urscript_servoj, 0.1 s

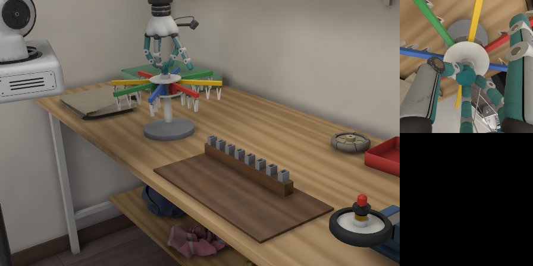R joints -28 28 109 1 44 -168, 503 244 1009, -1 0 -100, -96 -26 1, 28, tips 0 -22 145, 96 -31 142, 13 17 146, -13 18 146, -95 -31 143. Torso joints 770. Base. Camera 73 -1281 1387, 31 88 -36, 94 -35 -5
servoj([-0.4956, 0.4926, 1.8958, 0.0150, 0.7615, -2.9247])
rq_move(210)
set_thumb([0.000, -0.022, 0.145])
set_index([0.096, -0.031, 0.142])
set_middle([0.013, 0.017, 0.146])
set_ring([-0.013, 0.018, 0.146])
set_little([-0.095, -0.031, 0.143])
set_torso([0.770])
set_base([0.000, 0.000, 0.0000])

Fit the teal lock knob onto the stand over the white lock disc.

servoj([-0.5010, 0.4943, 1.8988, -0.0013, 0.7532, -2.6679])
rq_move(233)
set_thumb([0.000, -0.001, 0.133])
set_middle([0.000, 0.000, 0.134])
set_ring([-0.001, 0.001, 0.135])
set_base([0.000, 0.000, 0.0001])
